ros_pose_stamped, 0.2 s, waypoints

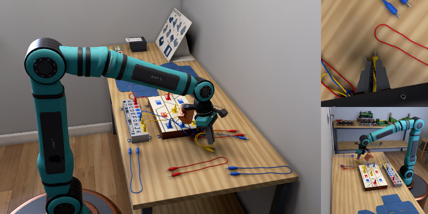R 643 -163 857, 16 -23 -96, -81 -59 0, 7. Camera 20 -981 1604, 37 78 -51, 90 -43 1
pose: {position: {x: 0.6431, y: -0.1629, z: 0.8570}, orientation: {x: 0.882, y: -0.449, z: 0.128, w: 0.067}}
gripper: {position: 0.0074}

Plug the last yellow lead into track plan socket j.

pose: {position: {x: 0.6529, y: -0.1824, z: 0.8296}, orientation: {x: 0.845, y: -0.513, z: 0.126, w: 0.077}}
gripper: {position: 0.0087}
